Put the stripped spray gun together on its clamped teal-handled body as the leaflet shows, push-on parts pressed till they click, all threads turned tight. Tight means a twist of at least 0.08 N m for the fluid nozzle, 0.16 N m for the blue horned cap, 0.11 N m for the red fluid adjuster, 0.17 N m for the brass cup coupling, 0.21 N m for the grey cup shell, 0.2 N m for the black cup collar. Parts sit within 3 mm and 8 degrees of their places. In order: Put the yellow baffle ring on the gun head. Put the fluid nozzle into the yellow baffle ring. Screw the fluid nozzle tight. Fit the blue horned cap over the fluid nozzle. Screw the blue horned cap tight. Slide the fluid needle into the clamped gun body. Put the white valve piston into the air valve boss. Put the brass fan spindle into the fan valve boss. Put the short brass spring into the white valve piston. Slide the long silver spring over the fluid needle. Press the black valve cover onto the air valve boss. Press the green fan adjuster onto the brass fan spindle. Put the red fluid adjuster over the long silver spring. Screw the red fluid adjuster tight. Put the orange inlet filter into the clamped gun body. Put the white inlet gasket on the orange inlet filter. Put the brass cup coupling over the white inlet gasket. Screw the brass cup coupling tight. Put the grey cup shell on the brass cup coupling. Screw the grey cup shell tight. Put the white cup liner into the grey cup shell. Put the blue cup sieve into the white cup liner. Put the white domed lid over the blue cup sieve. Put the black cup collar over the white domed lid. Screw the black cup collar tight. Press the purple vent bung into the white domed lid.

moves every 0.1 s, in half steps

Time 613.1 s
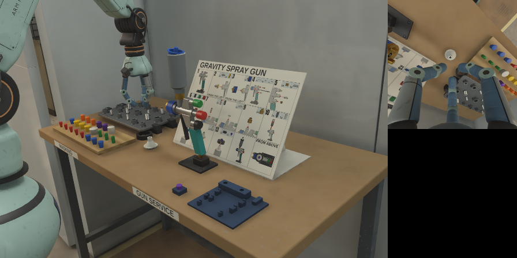C520 R451582532500600499421500561027t500479647i518511646m482511647e418463471

R512614529501468499500
R507592517503486500500
R502568507
R501542501
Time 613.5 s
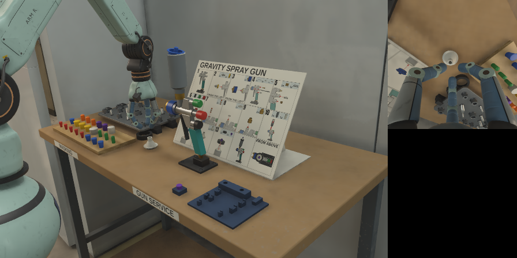C520 R452601535499600500416500554027t500479647i518511646m482511647e424474483

R500524500501500499500
R500512500
R500506500
hold
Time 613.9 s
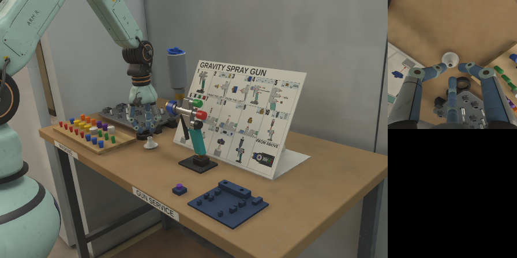C520 R452603535500600500416500554027t500479647i518511646m482511647e425475484

hold
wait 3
R504520501
R509538502
R507542501
